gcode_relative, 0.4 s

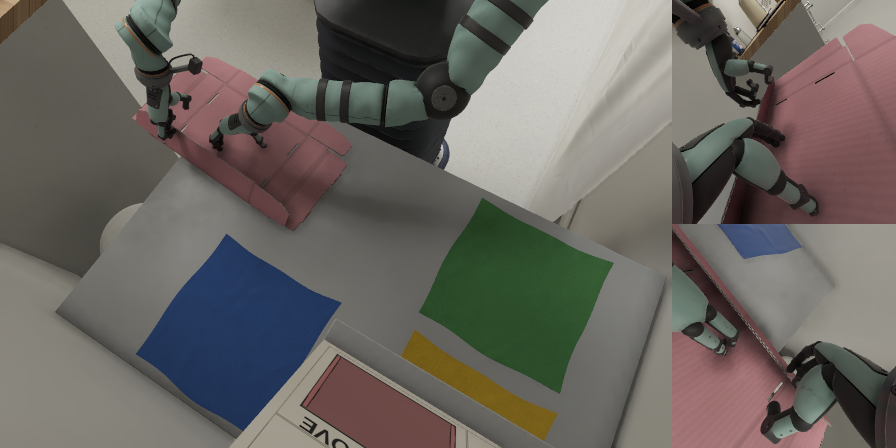R 440 -290 848, -33 0 -94, 94 1 -33, 29, tips 13 10 91, 13 67 91, 5 37 62. L 411 -166 814, 2 -2 -100, -50 87 -2, 80, tips 13 7 104, 18 -86 105, 3 -86 105. Base. Camera 718 282 1598, -30 -21 -93, -51 86 -3

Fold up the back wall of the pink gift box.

T1 G91 G1 X23.2 Y-2.0 Z6.2 A0.0 B0.0 C0.0 S27.3
T2 G91 G1 X0.0 Y0.0 Z0.0 A0.0 B0.0 C0.0 S77.2
